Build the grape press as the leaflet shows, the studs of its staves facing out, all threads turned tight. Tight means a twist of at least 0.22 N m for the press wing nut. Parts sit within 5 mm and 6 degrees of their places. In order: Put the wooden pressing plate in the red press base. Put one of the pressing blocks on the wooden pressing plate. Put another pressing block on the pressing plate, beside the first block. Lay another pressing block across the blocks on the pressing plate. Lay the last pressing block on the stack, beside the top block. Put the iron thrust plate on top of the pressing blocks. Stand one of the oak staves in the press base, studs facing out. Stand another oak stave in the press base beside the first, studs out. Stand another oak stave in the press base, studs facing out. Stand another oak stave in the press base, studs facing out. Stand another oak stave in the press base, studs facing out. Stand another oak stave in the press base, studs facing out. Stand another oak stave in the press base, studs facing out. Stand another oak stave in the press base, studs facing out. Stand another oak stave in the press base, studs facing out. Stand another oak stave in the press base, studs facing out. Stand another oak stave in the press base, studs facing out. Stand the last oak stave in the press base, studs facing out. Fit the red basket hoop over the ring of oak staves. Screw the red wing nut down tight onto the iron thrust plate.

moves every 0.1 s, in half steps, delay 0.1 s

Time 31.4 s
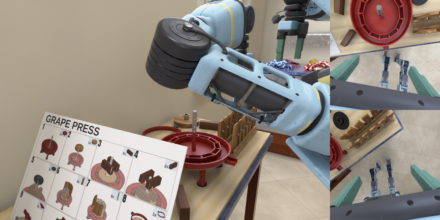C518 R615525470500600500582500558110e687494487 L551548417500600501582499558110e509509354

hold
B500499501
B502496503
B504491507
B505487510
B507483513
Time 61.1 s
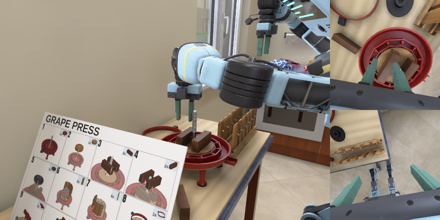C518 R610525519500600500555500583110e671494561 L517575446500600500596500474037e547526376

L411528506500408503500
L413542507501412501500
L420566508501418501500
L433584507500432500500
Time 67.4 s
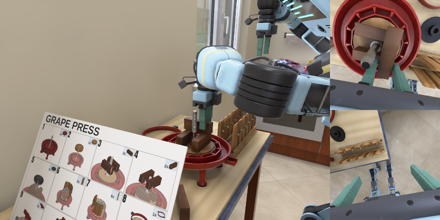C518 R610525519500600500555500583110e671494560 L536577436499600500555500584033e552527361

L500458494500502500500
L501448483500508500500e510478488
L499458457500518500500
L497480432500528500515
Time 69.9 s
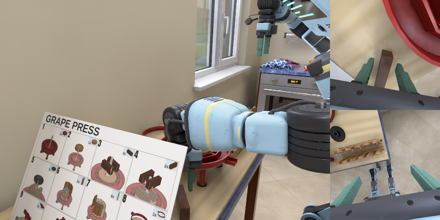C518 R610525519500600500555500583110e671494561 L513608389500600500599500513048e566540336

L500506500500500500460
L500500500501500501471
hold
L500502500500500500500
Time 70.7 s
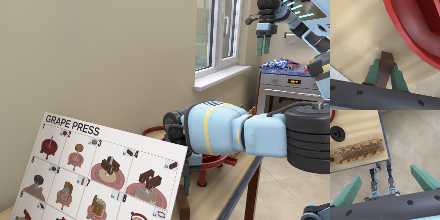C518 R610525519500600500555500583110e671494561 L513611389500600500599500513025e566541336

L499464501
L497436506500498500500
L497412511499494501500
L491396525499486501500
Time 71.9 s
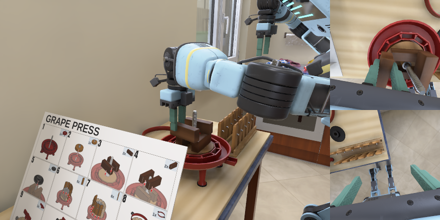C518 R610525519500600500555500583110e671494560 L513574425500600500566501575025e553527358

L519498529500480500500
L509500513
hold
L500500500501500499500
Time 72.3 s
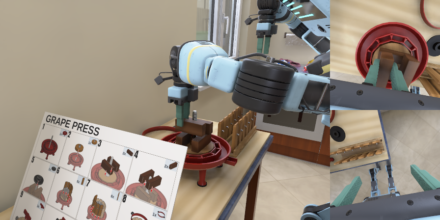C518 R610525519500600500555500583110e671494560 L516573431499600500555500583025e551525363

hold
L499502499
L500508500
L500516500
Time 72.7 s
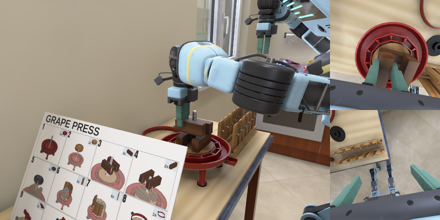C518 R610525519500600500555500583110e671494560 L516574431500600501555499583025e551526362

L500520500
L500518500
L500510500
hold
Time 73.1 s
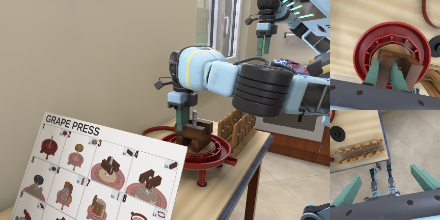C518 R610525519500600500555500583110e671494560 L516577431500600501555500583025e551527362

hold
L500504500500500500510
L500504500500500500508
hold
hold
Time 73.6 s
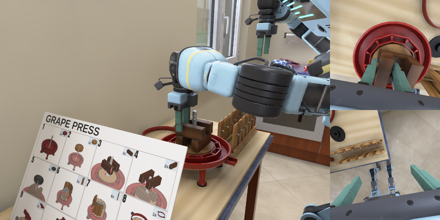C518 R610525519500600500555500583110e671494560 L516578431500600500555500583034e551527362

L500492500
L500478500
L503460506500498500500
L505444514500496500500
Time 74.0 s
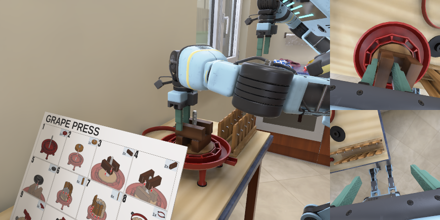C518 R610525519500600500555500583110e671494560 L516576431500600501555500583033e551527362

L514448536500490500500e496466531
L526472566499482499500
L533496592499474499529
L538516606500470500500
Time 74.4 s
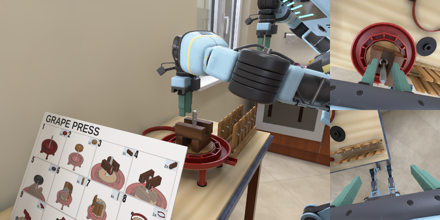C518 R610525519500600500555500583110e671494560 L520566439500600500548500588033e550521369

L541528612500470500500
L542534611500470500500e491494596
L538548603500470500500e495502592
L535564593501472501500e497514585
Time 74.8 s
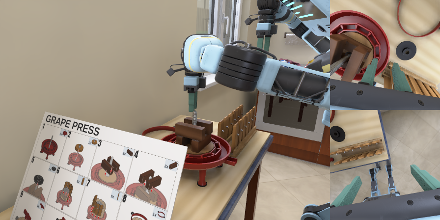C518 R610525519500600500555500583110e671494560 L529571463500600500527500596033e547520389

L529584579501478501500
L522600562501484501500
L514606542500488500500
L508598523e498548527
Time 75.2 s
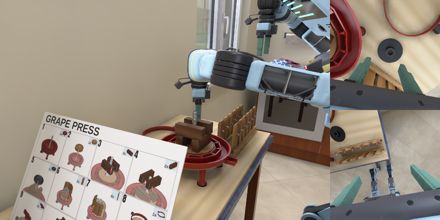C518 R610525519500600500555500583110e671494561 L535589481500600499510501600062e546526406

L504580510e499532517
L503556503501498501500e500522508
L500528503
L499514499
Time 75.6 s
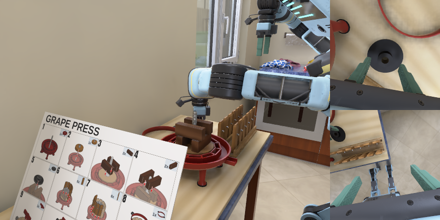C518 R610525519500600500555500583110e671494560 L536606484499600500506501600062e546534411

hold
hold
hold
hold
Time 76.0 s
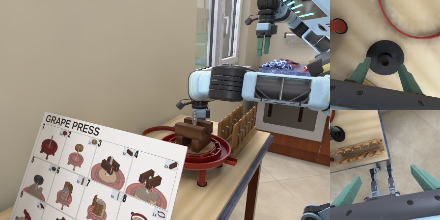C518 R610525519500600500555500583110e671494561 L536608484499600500506500600062e546535411

L500512500501500499500
L500522500
L499526499
L499524499500500500460
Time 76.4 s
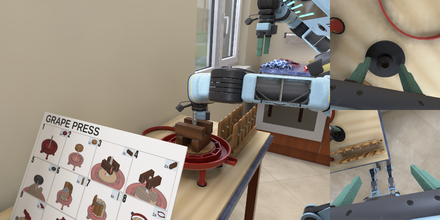C518 R610525519500600500555500583110e671494561 L536611484500600500506500600062e546536411

L500516500500500500460
L499506501500500500460
L499502501500500500460
L500502500500500500490
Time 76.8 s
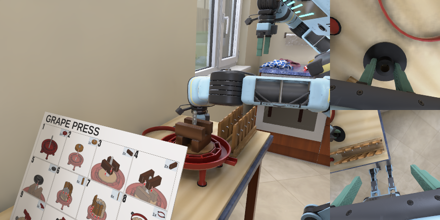C518 R610525519500600500555500583110e671494561 L536614484500600500506500600038e546538411

L500502500500500500490
L500502500500500500490
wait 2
L500486500
L499468499
L499436496
L498410489e499454482
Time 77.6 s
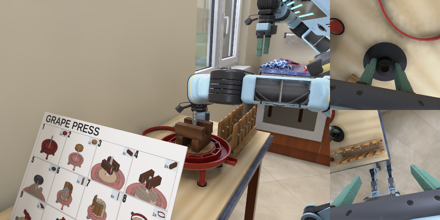C518 R610525519500600500555500583110e671494561 L536610484500600500506500600038e546537410

L495394477e500444470
L493388463e502446458
L491386449e504446445
L490396436e505454438
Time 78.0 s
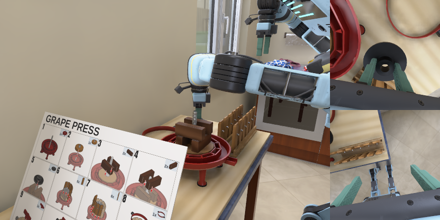C518 R610525519500600500555500583110e671494560 L535587478500600501506499600038e546526403

L486404426e508460430
L483410417e510470423
L482418407e513476420
L481426403e517480419
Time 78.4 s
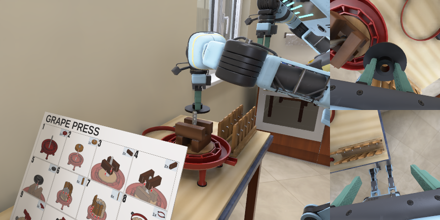C518 R610525519500600500555500583110e671494561 L532567461500600501506499600038e547518388

L480432402e520486422
L482440404e520494427
L485466419e517504438
L487496439e512512454
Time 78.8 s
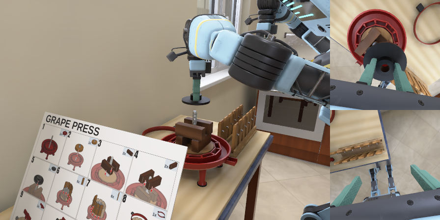C518 R610525519500600500555500583110e671494560 L528553440500600501506499600038e551515370

L491518464e507516469
L498522486e502512485
L500514497
hold
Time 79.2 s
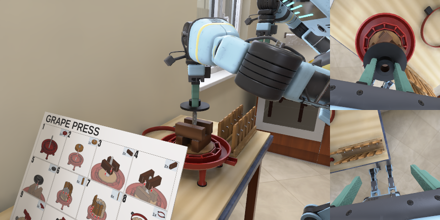C518 R610525519500600500555500583110e671494560 L526557433500600500506500600038e553518363

hold
hold
L501510501
L503526503
L503542500
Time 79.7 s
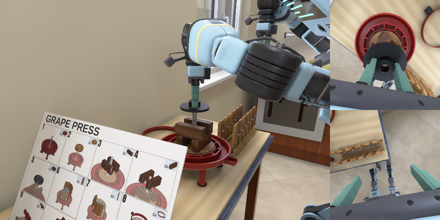C518 R610525519500600500555500583110e671494561 L526558433500600501506499600038e553519363

L501550501
L500544500
L500530500
L501514499
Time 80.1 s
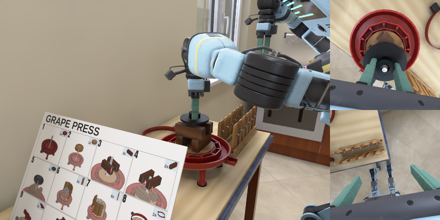C518 R610525519500600500555500583110e671494561 L526569433500600500506500600038e552523362

hold
hold
hold
L500502500500500500514
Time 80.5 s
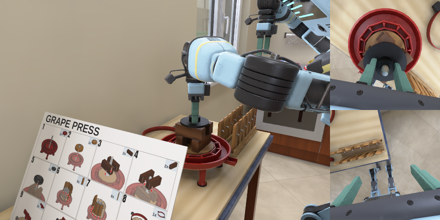C518 R610525519500600500555500583110e671494561 L526571433500600500506500600038e552524361

hold
hold
L500500500
L500494500
L500482500
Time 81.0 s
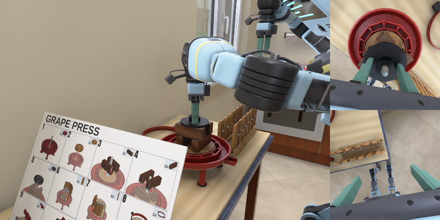C518 R610525519500600500555500583110e671494561 L526571433500600500506500600052e552524361

L501466501500498500500e504478504
L504448504500496500500
L514450515500488500500
L524472529500474500500
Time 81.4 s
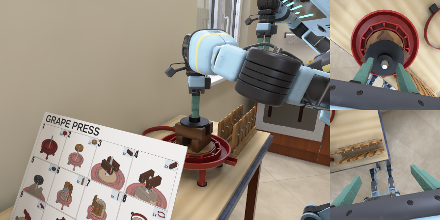C518 R610525519500600500555500583110e671494561 L527564434500600500504500600052e553520362

L539500545500460500478
L552526559500450500500
L558544569500444500500
L561556572500438500500e487494556
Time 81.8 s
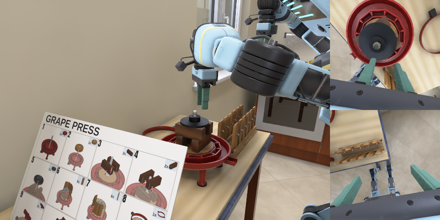C518 R610525519500600500555500583110e671494560 L535562443500600501477499597034e551517369

L561558572500436500500e489490562
L562556570500438500500e489496568
L556550563501446499500e492498565
L545540551501454499500
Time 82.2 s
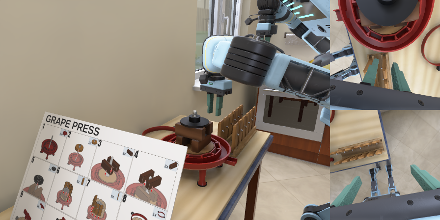C518 R610525519500600500555500583110e671494560 L549575459500600500435500576030e549516383

L532530538500466500500
L520520525500478500500
L509510513501488499500
hold
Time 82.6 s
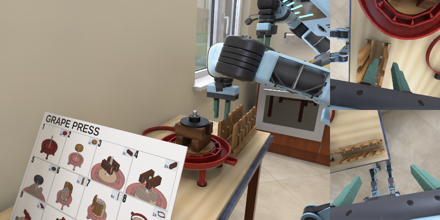C518 R610525519500600500555500583110e671494560 L556582468500600500417500556030e548516393

hold
hold
hold
L501516501499500501500
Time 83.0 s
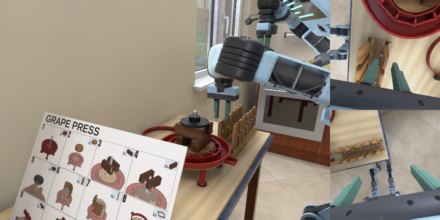C518 R610525519500600500555500583110e671494560 L557582468501600500416500555030e548516393

L501532504500500503500
L501538504
L501536501500500500470
L500524500
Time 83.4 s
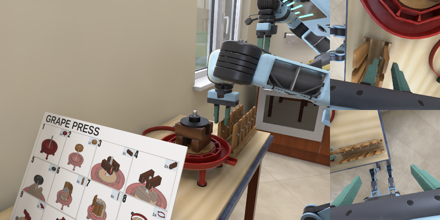C518 R610525519500600500555500583110e671494560 L557589469499600500416499555030e547519394

hold
hold
hold
L500488500
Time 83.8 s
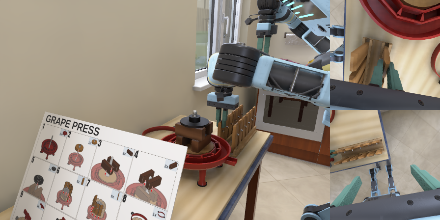C518 R610525519500600500555500583110e671494560 L557591469500600500416500555011e547520395

L500472500
L499442499
L497418497500504500500e513458488
L490400490500512500500
